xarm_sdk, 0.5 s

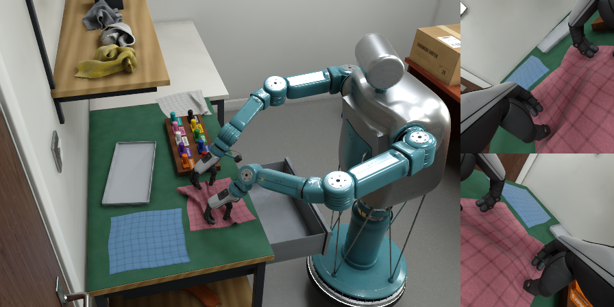R 725 -73 816, 1 0 -100, 99 16 1, 30, tips 15 22 125, 21 67 125, 4 67 125. L 711 111 815, 1 0 -100, -100 1 -1, 28, tips 15 -25 124, 21 -68 126, 4 -69 125. Base. Camera 933 1130 1901, -20 -77 -61, -97 24 1
right.set_servo_cartesian([724.8, -73.1, 815.8, 179.3, 0.0, 99.1])
right.set_gripper_position(267)
right.move_thumb(14.8, 22.2, 124.8)
right.move_index(21.1, 67.4, 125.1)
right.move_middle(4.1, 67.4, 125.1)
left.set_servo_cartesian([710.7, 111.1, 815.3, -179.5, 0.1, -90.8])
left.set_gripper_position(252)
left.move_thumb(14.9, -25.0, 124.3)
left.move_index(21.1, -68.3, 125.7)
left.move_middle(4.3, -68.7, 125.3)
base.move(0.0, 0.0, 0.0)

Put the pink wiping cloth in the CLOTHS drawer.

right.set_servo_cartesian([724.6, -73.0, 834.1, 179.3, 0.1, 99.6])
right.set_gripper_position(496)
right.move_thumb(14.7, 8.9, 124.2)
right.move_index(21.2, 83.8, 125.1)
right.move_middle(4.1, 84.6, 125.1)
left.set_servo_cartesian([709.6, 111.4, 834.3, -179.6, 0.2, -90.3])
left.set_gripper_position(475)
left.move_thumb(14.8, -10.2, 124.3)
left.move_index(21.2, -83.2, 125.8)
left.move_middle(4.3, -83.3, 125.3)
base.move(0.0, -0.1, 0.0)
